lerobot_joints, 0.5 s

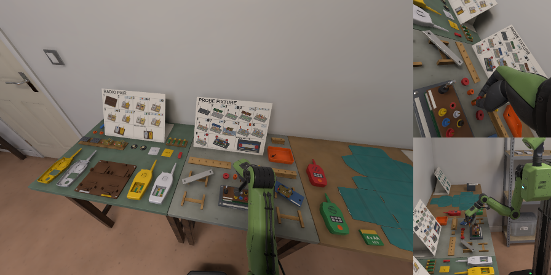R joints 8 -4 119 -85 -27, 507 -143 107, 13 -21 -97, 93 37 5, 0, tips 15 36 124, 16 57 126, 7 45 64, -10 42 57. Torso joints 719. Base. Camera 133 2 699, 73 2 -69, 2 -100 0
{"j1.pos": 7.5, "j2.pos": -3.8, "j3.pos": 119.0, "j4.pos": -84.9, "j5.pos": -27.1, "grip.pos": 0, "thumb_x.pos": 15.2, "thumb_y.pos": 35.5, "thumb_z.pos": 124.3, "index_x.pos": 15.9, "index_y.pos": 57.0, "index_z.pos": 125.6, "middle_x.pos": 6.6, "middle_y.pos": 44.7, "middle_z.pos": 64.5, "ring_x.pos": -9.9, "ring_y.pos": 42.4, "ring_z.pos": 56.8, "t1.pos": 719.0, "forward.pos": 0.0, "left.pos": 0.0, "turn_left.pos": 0.0}

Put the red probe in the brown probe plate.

{"j1.pos": -0.2, "j2.pos": -7.6, "j3.pos": 122.9, "j4.pos": -80.9, "j5.pos": -32.0, "grip.pos": 0, "thumb_x.pos": 16.0, "thumb_y.pos": 43.7, "thumb_z.pos": 122.1, "index_x.pos": 16.9, "index_y.pos": 48.8, "index_z.pos": 122.6, "middle_x.pos": 6.6, "middle_y.pos": 44.7, "middle_z.pos": 64.6, "ring_x.pos": -9.9, "ring_y.pos": 41.6, "ring_z.pos": 57.4, "t1.pos": 719.0, "forward.pos": 0.0, "left.pos": 0.0, "turn_left.pos": 0.0}
